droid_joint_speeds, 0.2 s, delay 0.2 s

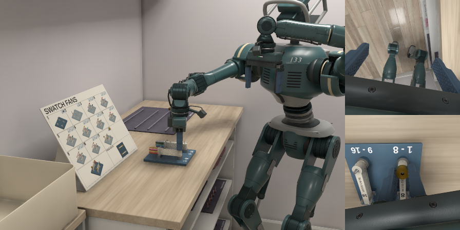R joints 75 13 -64 52 64 -98 -96, 607 -130 865, 1 0 -100, 77 64 0, 20. L joints 124 29 -101 88 -61 98 -122, 459 122 1106, 0 0 -100, 0 -100 0, 110. Torso joints 337. Base. Camera 1706 893 1399, -69 -67 -26, -70 72 0

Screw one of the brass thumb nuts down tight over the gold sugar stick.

[-0.04, 0.02, 0.02, 0.03, -0.02, 0.04, 0.07, 1.00, 0.00, -0.01, 0.00, -0.01, 0.00, 0.00, 0.00, 0.00, 0.000, 0.000, 0.000, 0.00]
